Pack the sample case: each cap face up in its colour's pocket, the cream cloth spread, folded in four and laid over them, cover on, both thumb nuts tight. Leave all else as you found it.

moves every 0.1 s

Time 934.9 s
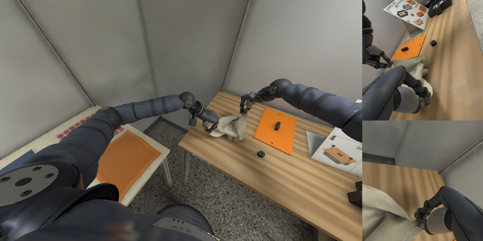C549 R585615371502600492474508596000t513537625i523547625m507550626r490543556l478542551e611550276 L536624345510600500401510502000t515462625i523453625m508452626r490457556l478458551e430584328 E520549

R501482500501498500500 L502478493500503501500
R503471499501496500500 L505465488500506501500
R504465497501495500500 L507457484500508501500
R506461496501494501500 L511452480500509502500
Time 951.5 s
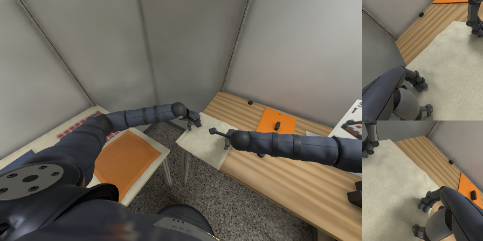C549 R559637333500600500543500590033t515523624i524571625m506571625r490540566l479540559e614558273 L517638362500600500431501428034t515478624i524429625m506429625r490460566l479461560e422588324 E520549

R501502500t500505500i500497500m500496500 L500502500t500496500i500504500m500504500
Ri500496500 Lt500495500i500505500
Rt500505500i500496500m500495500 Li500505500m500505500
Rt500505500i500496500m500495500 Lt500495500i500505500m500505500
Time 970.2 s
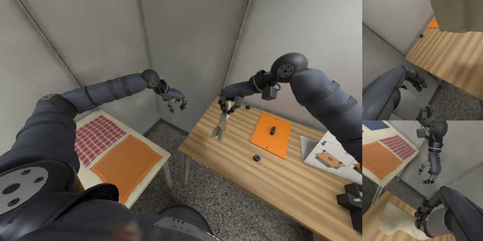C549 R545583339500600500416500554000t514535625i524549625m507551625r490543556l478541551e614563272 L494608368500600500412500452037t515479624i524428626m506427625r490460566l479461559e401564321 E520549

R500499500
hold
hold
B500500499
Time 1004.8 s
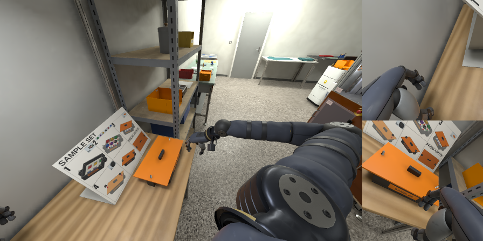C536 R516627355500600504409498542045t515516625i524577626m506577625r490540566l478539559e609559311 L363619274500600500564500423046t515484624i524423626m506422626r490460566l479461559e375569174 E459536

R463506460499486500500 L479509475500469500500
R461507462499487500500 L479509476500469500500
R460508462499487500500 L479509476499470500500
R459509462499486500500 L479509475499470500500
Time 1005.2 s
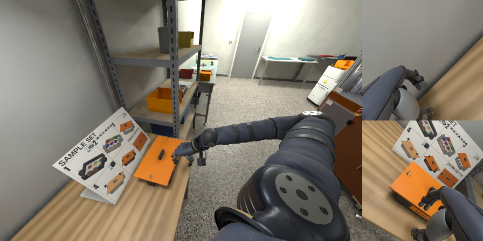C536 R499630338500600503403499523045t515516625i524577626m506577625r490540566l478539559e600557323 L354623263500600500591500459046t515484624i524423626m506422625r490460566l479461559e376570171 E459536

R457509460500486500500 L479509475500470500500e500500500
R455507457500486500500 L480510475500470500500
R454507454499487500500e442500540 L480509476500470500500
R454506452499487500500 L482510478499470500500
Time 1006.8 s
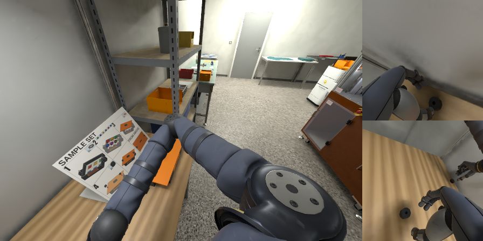C536 R440634252500600500416500445045t515516625i524577626m506577625r490540566l478539559e494567337 L334642238500600500582500557046t515484624i524423626m506422625r490460566l479461559e376578177 E459536

R489516476500496500500
R494519487
R498518495e498514495
R501511499e500507498
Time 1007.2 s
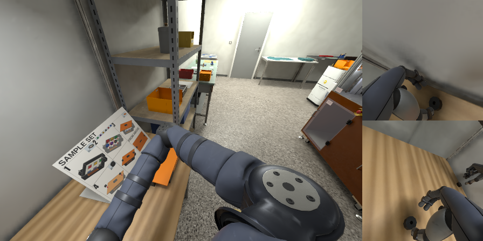C536 R437642245501600500418501442045t515516625i524577626m506577625r490540566l478539559e488573331 L334642239500600500582500557046t515484624i524423626m506422625r490460566l479461559e376577177 E459536

Re501502500
hold
L500500499
hold
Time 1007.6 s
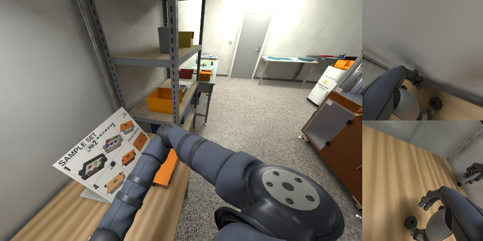C536 R437643245500600500418501442045t515516625i524577626m506577625r490540566l478539559e488574331 L334642238500600500582500557046t515484624i524423626m506422625r490460566l479461559e376578177 E459536

hold
R502507501t500504500i500498500m500498500 L502507501t500497500i500501500m500501500
R503515502t500509499i500496499m500496499r500500498l501500499 L504515502t500492499i500504499m500504499r500500499l500499499
R503520502t500503500i500498500m500498500r500501500l501500500 L504520502t500498500i500501500m500501500r499500500l500499500
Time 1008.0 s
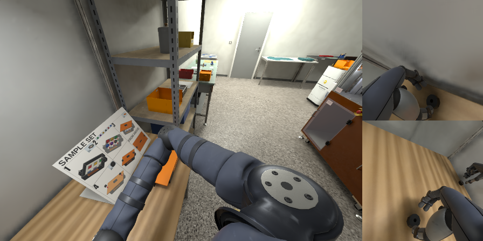C536 R438647246500600500418501443037t515522624i523574625m506574625r490540565l479539559e489577331 L335646239500600500582500557040t515479624i524425625m506425625r490460566l479461559e376579177 E459536

R502520501t500507499i500496499m500496499r500500498l500500499 L502520502t500494499i500504499m500503499r500500499l500500499
R501517500t500503500i500494500m500496500r500500501l500500501 L501517501t500496500i500506500m500507500r500500501l500500501
R501514500i500496500m500496500 L501514500t500500501i500501500m500501500e500502503
R500508500t500502501i500497501m500496501 L501508500t500497500i500501500m500502500r500500499l501500500
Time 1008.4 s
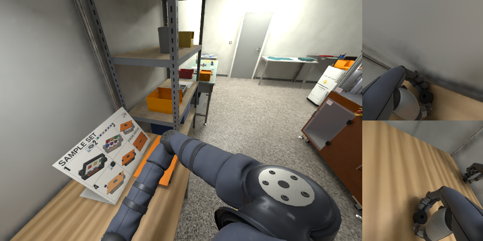C536 R438654246500600500418501442029t515525624i523570625m506570625r490540566l479539560e491582330 L336653239500600500582500557034t515477624i524428625m506428625r490460566l479461560e377581179 E459536

Rt500503500i500496500m500496500 Lt500498500i500504500m500504500r500499500l501500500
Ri500496500m500495500 Lt500496500i500504500m500504500
Rt500503499i500499499m500499499 Li500504500m500504500r500500501l500500501
Rt500509498i500498499m500497499r500500498l500500498 Lt500502500i500504500m500504500
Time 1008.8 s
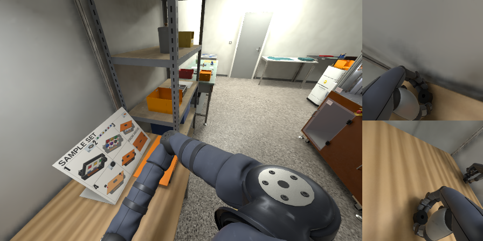C536 R438654246500600500418500442027t515526624i524567625m506569625r490540566l479539560e491582330 L336653239500600500582500557028t515475624i524432625m506432625r490460566l479461560e377581179 E459536

Rt501514497i499496499m500495498r500500497l501500497 Lt500497500i500501500m500502500r500500499l500500499
R500498500t501513497i499495499m500494498 L500498500t501491498i499502499m500503499r500500497l500500497
R500489500t501513497i499494499m499492498r500500497l501501497e498492502 L500489500t501484496i499503499m500504498
R500478500i499493499r500500497e496483504 L500477500t501487497i499505499r500500497l501500497
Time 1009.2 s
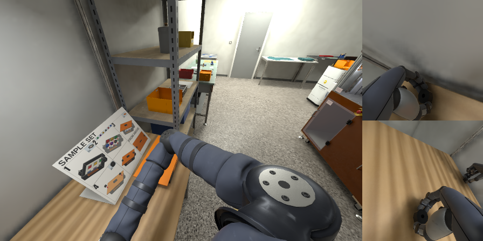C536 R438651246500600500418500443024t515528624i523567625m506568625r490540562l479540556e491581330 L336650239500600500582500557025t516472624i523432625m506432625r490460564l479461557e377581179 E459536

R500463500l500500498e495474506 L500462500t501487497i500507499m500507498r500500497
R501451502r500500497l500500498e497464510 L502451501t500489497r500500497l501499498
R505449515500501500500e508457517 L513449509500502500500r500500497l500500498
R509455530500502500500r500501497l500501498 L526455519500505500500t500488497r500500497l500500498
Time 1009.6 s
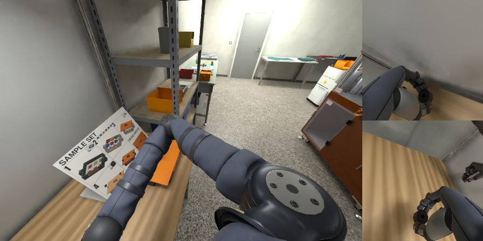C536 R439631250500600500418500443024t515528624i523566625m506568625r490540559l479540554e491567335 L339631242500600500583500556025t515473624i524433625m507433625r490460560l479460554e376575177 E459536

R513469545500504500500 L539469528500510500500
R516483555500506500500 L548483534499516500500r500499497l500499498
R517494559499506500500t500513496r499501498l500501498 L551493537499517500500
R517498559500505500500e558482520 L551498537500516500500e498508529
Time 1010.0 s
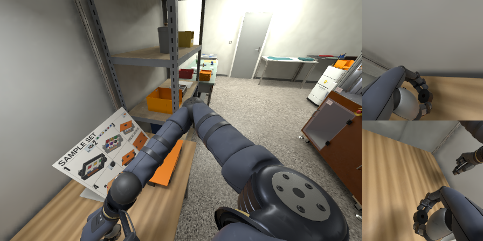C536 R446624273499600500413499450024t515528624i523566625m506568625r490541557l478541552e511556346 L359624256499600500593501536025t515473624i524433625m507433625r491459557l479460552e374576183 E459536

R517500560500505499500e556480514 L551501536500515499500t501488497r499499499l500499499e499509533
R517500559500505499500r500502499e555482509 L550501535500515499500e498500537
R517500559500506500500e552486505 L551501536500515499500e496487541
R517500560500506500500 L551499537500515500500r500499499e497477547
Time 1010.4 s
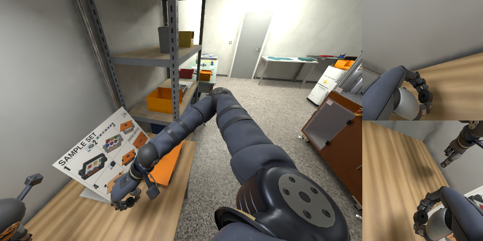C536 R453624299500600500410499457024t515528624i523566625m506568625r490543556l478542551e535549351 L381624271500600500599500514025t515473624i524433625m507433625r490458557l478459551e373575199 E459536

R517500560500505500500 L551499537500515500500e501474551
R516500560501505500500 L551500536500515499500e506470554
R516500559501505500500 L551500535500515499500e511467555
R517500559500505499500 L550500535500515499500e518471556
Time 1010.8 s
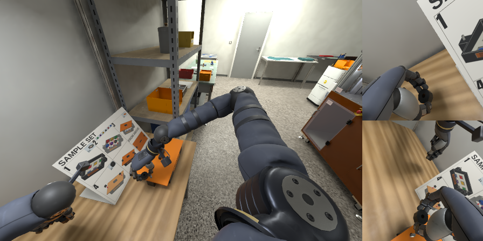C536 R460624325500600500406499465024t515528624i523566625m506568625r490543556l478542551e553547350 L403624287500600500600500492025t515473624i524433625m507433625r490458556l478459551e376563223 E459536

R518500559500505499500 L550499536500515499500e521486550
R517500559501505500500 L551499536500515500500e524497546
R516499559501505500500 L551500536501515500500e528501544
R517500559500505500500 L550500536501514500500e530502541
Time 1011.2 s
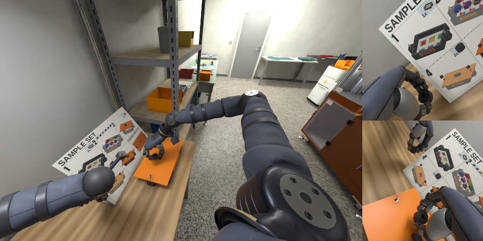C536 R467624350500600500404500472024t515528624i523566625m506568625r490543556l478542551e563550347 L425624302499600500595501470025t515473624i524433625m507433625r490458556l478459551e386559244 E459536

R517500559500505500500 L550500536500515499500e531503537
R517500559501505500500 L551500536500515499500e535502536
R517500559501506500500 L551500535500516500500
R516501558501506500500 L549500534501516500500e534515526
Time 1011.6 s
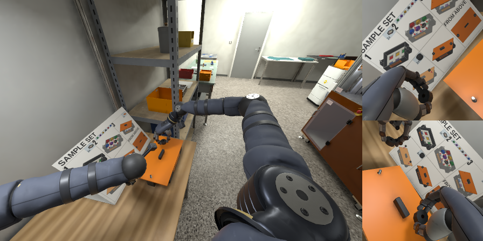C536 R475624376499600500402499480024t515528624i523566625m506568625r490543556l478542551e565553347 L447624318499600499586500449025t515473624i524433625m507433625r490458556l478459551e401560259 E459536

R514501551500505499500 L544501531501515499500e530530518
R511502543500504499500 L536503526501513499500e527530513
R508505530501503500500 L525505518e521524508
R505506519 L516506511501502500500e517520505
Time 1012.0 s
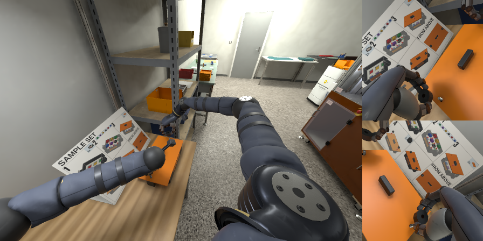C536 R480626392500600500401499485024t515528624i523566625m506568625r490543556l478542551e560556348 L461626328500600500578500437025t515473624i524433625m507433625r490458556l478459551e413571266 E459536

R503504509 L508505505e509513502
R501501503
hold
hold
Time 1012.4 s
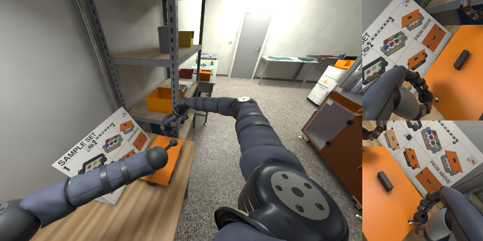C536 R480627394500600500401500485024t515528624i523566625m506568625r490543556l478542551e559557349 L462626329500600500578500437025t515473624i524433625m507433625r490458556l478459551e415574266 E459536

Lt502488497i498506498m499507497r500499500
R500501500 L500501500
R500509500 L500509501
R500517500 L500517502e504516497
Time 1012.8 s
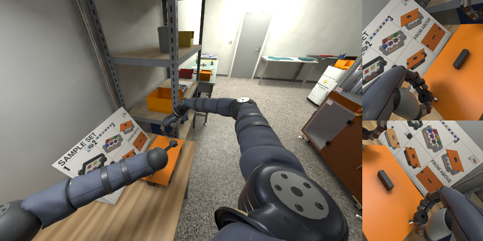C536 R480629394500600500401500486024t515528624i523566625m506568625r490543556l478542551e558558349 L462629329500600500578500437025t516473624i523433625m506434625r490457556l478459551e415574266 E459536

R500518500 L500518502e504519496
R500515500 L500515501e504515497
R500512500 L500512500e502510497
R500510500 L501511499
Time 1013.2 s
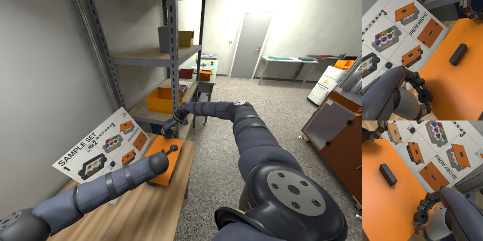C536 R480636394500600500401500485024t515528624i523566625m506568625r490543556l478542551e557561349 L462636330500600500578500437025t516473624i523433625m506434625r490457556l478459551e417581265 E459536

R500509500 L500510499t499487497i500506499m500506498
R500510500 L500510500e502511497
R500507499 L500506500
L500502499
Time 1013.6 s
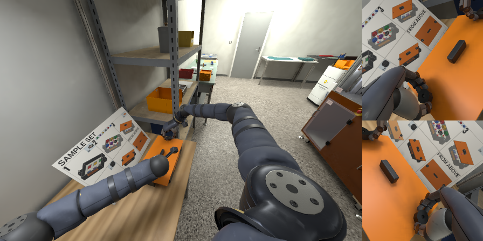C536 R480639394499600500401499486024t514528624i523566625m505568625r490543556l478542551e556563349 L462638330500600500578500437025t515473624i524433625m506433625r490457556l478459551e418584264 E459536

hold
hold
R500501499500515499500 L500501499499516500500e488507490
R500501500500530499500 L500501499499531500500e478513481
R500500500500536499500 L500501499500536499500e474510479
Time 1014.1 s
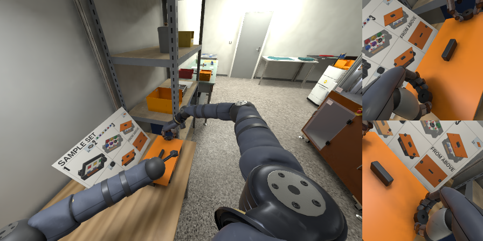C536 R480639394500600500400500507024t514528624i523566625m505568625r490543556l478542551e559560348 L462638330500600499562500422024t515472624i524433625m506433625r490457556l478459551e413587260 E459536

R500500500500531500500 L500501499500530499500
R501500500500524501500t502512497i499494498m501492497e500478499 L500501500500524500500
R501500500500520500500 L500501500500521500500
R501501500500519500500 L500500499500520500500
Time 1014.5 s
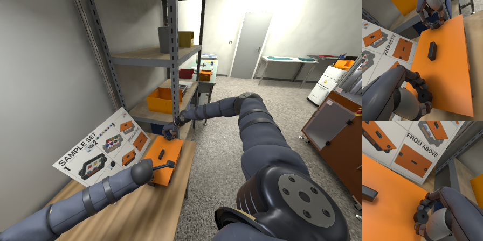C536 R480639394500600500410500544024t514528624i523566625m506568625r490543556l478542551e560551348 L462639330500600500529500404024t516472624i524433625m506433625r490457556l478459551e406586255 E459536

R501501500500519500500e490481501 L500500499501519500500
R501500499499520499500e495490500 L500501500500520500500
R501500499499523499500e502504500 L500501500500523500500
R501501499500526500500e506515500 L500500500500525499500
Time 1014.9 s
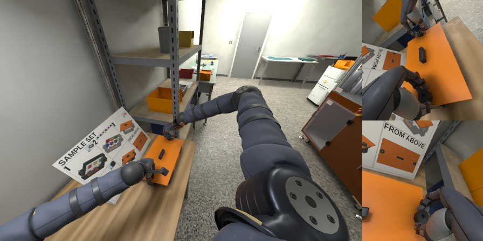C536 R480639394500600499427501568024t513528624i523566625m507569625r490543556l478542551e558547348 L462638330500600500498500400024t516472624i524433625m506433625r490457556l478459551e401583252 E459536

R501500500501527500500t504512498e506520500 L501501499500526499500
R502500500500527500500 L501501499500527500500
R502500500500531500500 L501501499500530500500
R501500500500535500500 L500501499499534500500
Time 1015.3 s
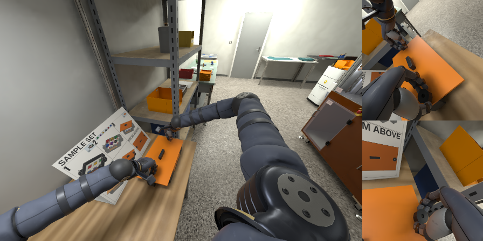C536 R480639394500600500460500592024t516528624i523567625m507569625r490543556l478542551e558553349 L462639330500600500459500409024t515472624i524433625m506433625r490457556l478459551e396578251 E459536

R501500500500536499500 L500501499500535500500
R502500500500537499500 L500501500500536500500
R502500499500537500500 L500501500500536500500
R502500500500537500500t499511497i499492498 L501501499500537499500
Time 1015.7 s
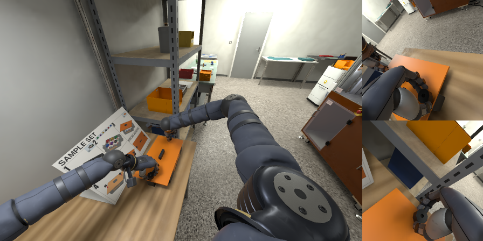C536 R480639395499600501512499599024t517528625i524567625m507568625r490543556l478542551e548555351 L462638330499600500419499442024t516472624i524433625m506433625r490457556l478459551e398577253 E459536

R502500500499540499500e466506502 L501501499500540499500t498488496i499506498m501506498e520507515
R502500500499544499500 L501501499499544500500
R502500499500539499500 L501500499500540500500
R502500498500522500500 L502500499500523500500
